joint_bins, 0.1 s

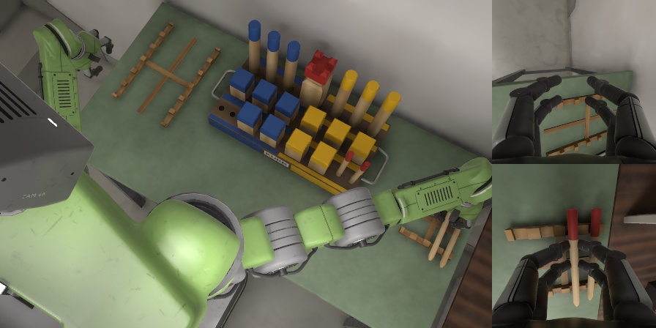R joints 42 44 15 24 19 -91 77, 514 -627 29, 0 -18 -98, -1 -98 18, 7, tips 18 -12 146, 18 12 146, -18 12 145, -18 -11 146. L joints 32 -28 44 101 146 113 -70, 422 395 103, 37 18 -91, 93 -6 37, 38, tips 18 27 147, 18 -27 147, -18 -27 147, -18 27 146. Torso joints 721. Base. Camera 52 -308 1199, 26 17 -95, 50 -87 -2

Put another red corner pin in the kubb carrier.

127 123 139 131 132 115 129 0 128 127 128 128 128 128 128 128 128 128 128 128 128 128 128 128 128 128 128 76 128 128 128 128 128 128 128 128 128 128 128 128 128 128 128 128
